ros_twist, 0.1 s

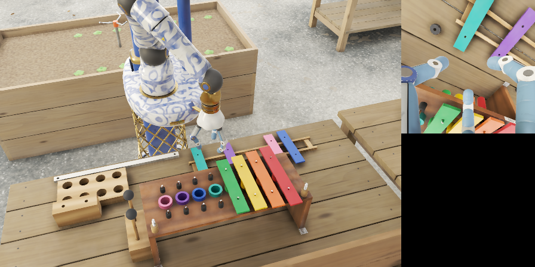R 441 114 188, 2 -2 -100, 0 100 -2, 64, tips 0 -40 147, 34 20 147, -35 20 147. Base. Camera 1298 -126 1040, -72 17 -67, 26 97 -3

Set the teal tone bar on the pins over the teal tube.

twist: {linear: {x: -0.126, y: -0.009, z: -0.203}, angular: {x: 0.09, y: 0.09, z: 0.00}}
gripper: {position: 0.064}
thumb: {thumb_x: 0.000, thumb_y: 0.000, thumb_z: 0.000}
index: {index_x: 0.000, index_y: 0.000, index_z: 0.000}
middle: {middle_x: 0.000, middle_y: 0.000, middle_z: 0.000}
cmd_vel: {linear: {x: 0.000, y: 0.000}, angular: {z: 0.00}}
